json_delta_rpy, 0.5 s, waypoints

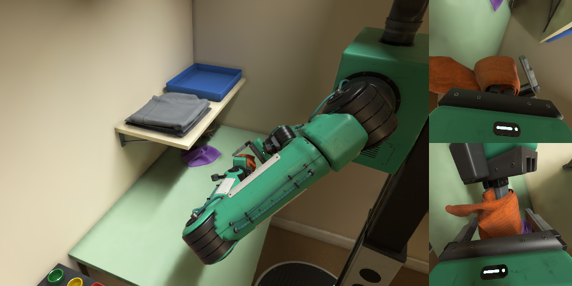R 433 -17 214, 61 43 -67, 75 -3 66, 110. L 431 -15 223, 26 -90 -35, 23 -29 93, 4. Base. Camera 63 836 953, 43 -71 -56, -85 -53 2

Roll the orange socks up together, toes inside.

{"right": {"position": {"x": 0.0, "y": 0.0, "z": -0.1}}, "left": {"rotation": {"roll": 0.0, "pitch": 0.1, "yaw": 0.0}}, "base": {"forward": 0.0, "left": -0.1, "turn_left": 0.0}}
